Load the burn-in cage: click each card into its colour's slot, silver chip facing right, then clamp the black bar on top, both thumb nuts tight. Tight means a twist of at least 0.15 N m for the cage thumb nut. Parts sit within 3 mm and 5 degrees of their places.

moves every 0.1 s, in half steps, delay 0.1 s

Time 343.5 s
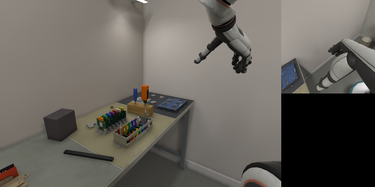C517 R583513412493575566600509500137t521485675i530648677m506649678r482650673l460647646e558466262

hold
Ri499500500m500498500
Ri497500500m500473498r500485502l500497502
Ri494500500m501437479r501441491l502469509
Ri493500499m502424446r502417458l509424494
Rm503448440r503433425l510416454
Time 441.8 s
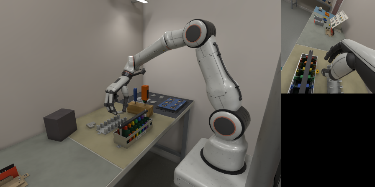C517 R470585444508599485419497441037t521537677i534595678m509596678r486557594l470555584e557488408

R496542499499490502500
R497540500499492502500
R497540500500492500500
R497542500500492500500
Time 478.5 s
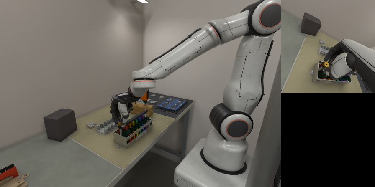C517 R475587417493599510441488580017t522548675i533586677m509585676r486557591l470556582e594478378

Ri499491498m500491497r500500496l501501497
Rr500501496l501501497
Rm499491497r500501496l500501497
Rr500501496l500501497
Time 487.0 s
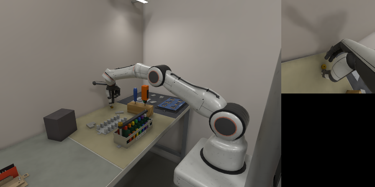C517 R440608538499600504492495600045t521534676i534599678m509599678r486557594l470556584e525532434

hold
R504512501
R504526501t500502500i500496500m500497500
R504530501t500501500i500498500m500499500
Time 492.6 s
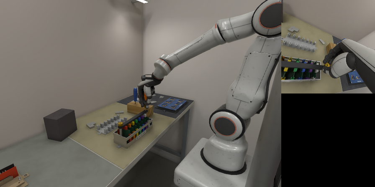C517 R507582464498600504449495586013t521547677i534576678m509585678r486561579l469559572e597479368

hold
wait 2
R502500501
R500500503
hold
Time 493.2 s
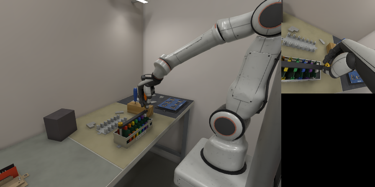C517 R507582464498600504449496586013t521546677i534576678m509585678r486561579l469559572e597479368

hold
hold
R500508497t502514496i498493497m499493497
R500516497t502516496
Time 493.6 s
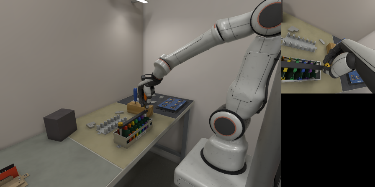C517 R507583464498600504449496586013t521546677i534576678m509585677r486561579l469559572e597479368

R498518499
R500516500
R501510498502514501500i498492498m500492497
R502504501502530501500
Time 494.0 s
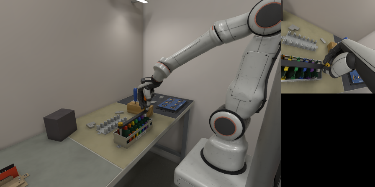C517 R507586464498600504452495588012t521547677i534576678m508585677r486561579l469559572e596479370

R500504503500538500500t502518495
R500504503500542500500t502519494i498491496m500490496
R500502503500554500500t502522493i498490496
R500502503500568500500i498491496
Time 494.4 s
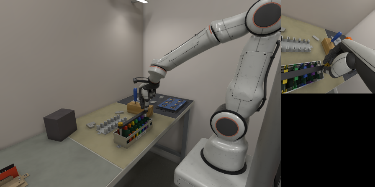C517 R507586464498600504483495599011t521547677i534575678m509585677r486561579l469559572e593478374

R500502503501574498500m499489495
R500502503501574498500
R502502504500574500500
R502500504498574499500
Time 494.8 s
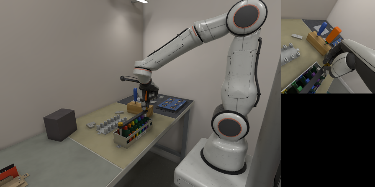C517 R507586465500600505538495592011t521547677i534574677m508585677r486561579l469559572e580478383

R503500503498574499500
R503500503498566499500
R502494501498540499500
R503488500498514499500
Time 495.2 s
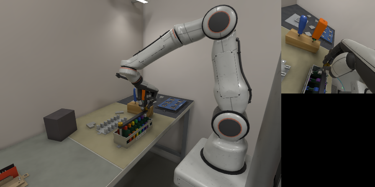C517 R507586465502600504575496567011t521548677i534574677m508585677r486561579l469559572e567481390

R503488500
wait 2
R504490501t501515496i498495498m500492497
R506492499t500504499i499498499m500498499
R510494500t500499500i500501500m500501500
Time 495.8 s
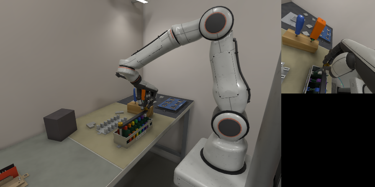C517 R507586465502600504575496566012t521547677i534575678m508585678r486561579l469559572e566481390

R514498501i500501500m500502500
R517502501t500500499i500502500m500503500
R517504501t499501499i500503500m500503500
R517504501t498500498i500509500m500506500r500499502l500499502
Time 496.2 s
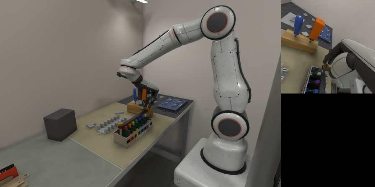C517 R509586466502600504575496566021t523540678i534577678m508587678r486561579l469559572e568480389

R517506504t498497498i500517500m500511500r500499505l500498505
R512506520497502503500t497497498i500517501m500510501r500498505l501496506
R506504536495502506500m501505500r500498509l501498507
R515504541495502503500t499504498m501500500
